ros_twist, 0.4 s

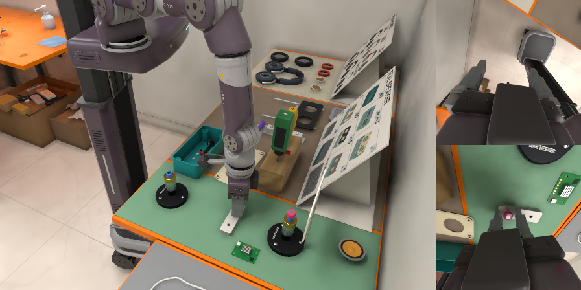R 402 -400 829, 0 0 -100, 11 -99 0, 30. L 183 399 1052, 0 0 -100, 0 -100 0, 94. Base. Camera 461 -959 1462, -15 77 -61, 98 20 0

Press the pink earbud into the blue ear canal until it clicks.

right_twist: {linear: {x: 0.000, y: 0.002, z: -0.004}, angular: {x: 0.00, y: 0.00, z: 0.00}}
right_gripper: {position: 0.030}
left_twist: {linear: {x: 0.000, y: 0.000, z: 0.000}, angular: {x: 0.00, y: 0.00, z: 0.00}}
left_gripper: {position: 0.094}
cmd_vel: {linear: {x: 0.000, y: 0.000}, angular: {z: 0.000}}
